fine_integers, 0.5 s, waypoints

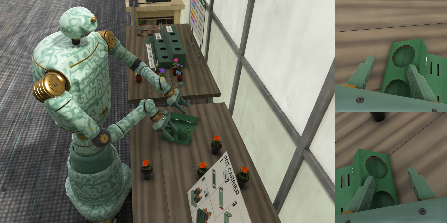R 527 29 861, 70 -3 -71, -5 -100 0, 60. L 527 264 861, 71 4 -70, 5 -100 0, 60. Base. Camera 831 -1030 1919, -24 74 -63, 95 31 1
52671,2860,86144,28927,-697,11860,5966,52680,26353,86123,-28783,-707,-11997,5982,0,0,0

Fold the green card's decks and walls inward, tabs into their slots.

52092,3148,84266,31195,-5399,12730,6266,52129,26164,84344,-31046,-5278,-12916,6282,2,-2,-1
